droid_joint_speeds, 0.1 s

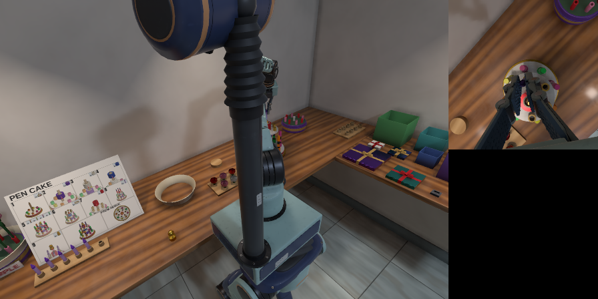R joints 28 47 -34 68 35 56 -32, 520 -496 254, 26 -18 -95, -55 -84 1, 10. Torso joints 376. Base. Camera -355 355 773, 72 -44 -53, -57 -81 -11

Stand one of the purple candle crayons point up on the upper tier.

[0.00, 0.02, 0.00, -0.02, 0.00, 0.01, 0.01, 1.00, 0.000, 0.000, 0.000, 0.00]
